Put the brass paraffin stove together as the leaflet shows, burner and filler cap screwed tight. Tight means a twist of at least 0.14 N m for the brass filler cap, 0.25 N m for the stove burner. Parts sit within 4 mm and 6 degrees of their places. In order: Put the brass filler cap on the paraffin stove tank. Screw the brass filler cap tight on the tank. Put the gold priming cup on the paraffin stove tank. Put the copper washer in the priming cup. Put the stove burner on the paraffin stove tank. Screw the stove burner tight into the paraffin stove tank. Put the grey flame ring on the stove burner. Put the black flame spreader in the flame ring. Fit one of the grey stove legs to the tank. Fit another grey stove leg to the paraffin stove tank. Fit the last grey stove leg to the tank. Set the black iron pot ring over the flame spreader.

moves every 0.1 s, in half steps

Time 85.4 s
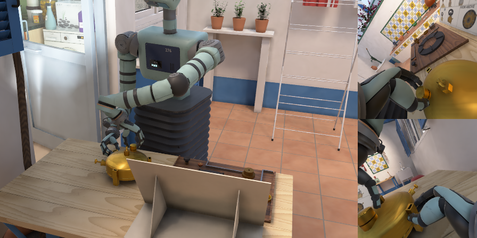C523 R439690588557536426421500439014t513525605i517551605m503552606e438673708 L460677582501600500401501490034t513484604i521438606m505438606e504611586

Li499499500m500499500
L499498502500492500500
L499498502500466500500
L501496503500438500500
L501496503500418500500
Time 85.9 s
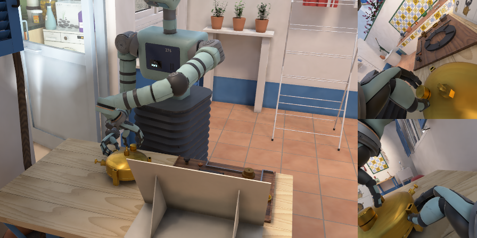C523 R439690588557536426421500439014t513525605i517551605m503552606e438673708 L459677582501600500406501465035t513485604i520437606m505437606e503610586

L500498500499408502500
L500498500499404502500
L502498501500404500500
L502496501502404501500
L502496501502406501500
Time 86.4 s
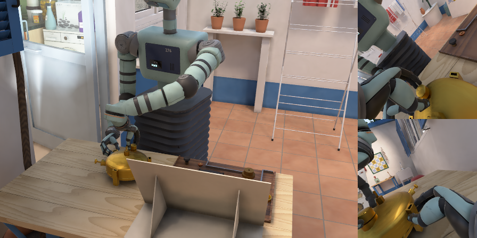C523 R439690588557536426421500439014t513525605i517551605m503552606e438673708 L459677582501600500469500405035t513485604i520437606m505437606e514611580

L502498501502404501500e579500477
L500498500499404502500
L502498501499404502500
L502496501501406503500
L502496501501414503500e571486493
